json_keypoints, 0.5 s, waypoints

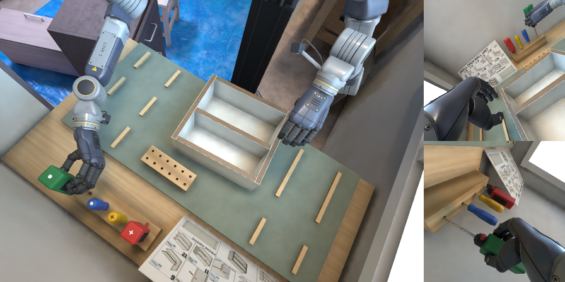R 783 -271 212, 94 -27 -21, 26 96 -6, 36, tips 15 19 124, 21 71 126, 4 70 126, -12 70 122, -28 68 109. L 442 186 257, 17 -2 -99, -97 17 -17, 33, tips 15 -22 124, 21 -71 125, 4 -71 125, -12 -71 122, -27 -73 109. Base. Camera 772 60 840, -35 -7 -93, -38 92 7
{"right": {"points": [670.0, -238.0, 236.8, 775.3, -297.6, 213.6, 790.1, -243.5, 210.1], "thumb": [15.1, 19.5, 124.4], "index": [20.6, 70.8, 126.0], "middle": [4.0, 70.4, 125.7], "ring": [-11.9, 69.9, 121.8], "little": [-27.6, 68.2, 109.2]}, "left": {"points": [421.5, 188.6, 374.9, 415.6, 190.4, 252.1, 467.5, 181.5, 261.1], "thumb": [15.1, -22.5, 124.1], "index": [20.7, -70.6, 124.9], "middle": [4.1, -71.2, 124.9], "ring": [-12.4, -71.4, 121.5], "little": [-27.4, -73.4, 109.4]}, "base": [0.0, 0.0, 0.000]}

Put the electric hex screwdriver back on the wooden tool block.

{"right": {"points": [669.5, -237.6, 225.6, 776.8, -289.9, 202.0, 787.7, -250.4, 199.4], "thumb": [12.0, 51.5, 114.5], "index": [20.6, 55.1, 122.6], "middle": [4.5, 59.3, 121.7], "ring": [-12.1, 65.8, 120.9], "little": [-26.6, 65.2, 109.2]}, "left": {"points": [421.1, 188.6, 375.0, 415.2, 190.3, 252.2, 467.3, 181.4, 261.3], "thumb": [15.0, -22.6, 124.1], "index": [19.9, -69.9, 124.8], "middle": [4.0, -71.0, 124.9], "ring": [-12.2, -71.2, 121.5], "little": [-28.1, -73.3, 108.7]}, "base": [-0.1, 0.1, 0.000]}
